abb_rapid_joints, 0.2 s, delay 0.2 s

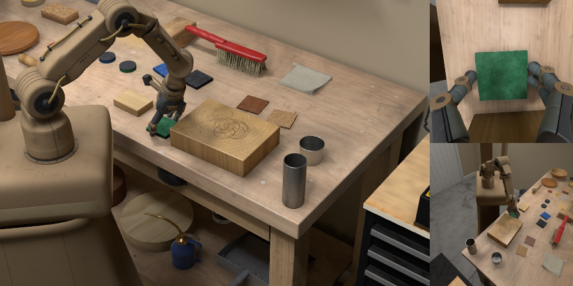R joints -24 50 98 16 49 -60, 310 194 896, -23 26 -94, 68 74 3, 64, tips 0 -39 122, 10 39 123, -10 40 123. Torso joints 507. Camera 320 -1280 1986, 6 78 -62, 99 -10 -3
MoveAbsJ [-23.8,49.8,98.3,16.3,49.3,-60.5], vmax, fine, tool0;
g_MoveTo 64.4;
Set_thumb [0.0,-38.9,122.5];
Set_index [9.7,39.5,123.3];
Set_middle [-9.7,40.2,123.0];
Set_torso [507.5];

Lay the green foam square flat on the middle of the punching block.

MoveAbsJ [-23.8,49.8,98.2,16.2,49.4,-60.4], vmax, fine, tool0;
g_MoveTo 41.0;
Set_thumb [0.0,-23.7,121.1];
Set_index [9.7,27.5,122.3];
Set_middle [-9.7,26.0,122.1];
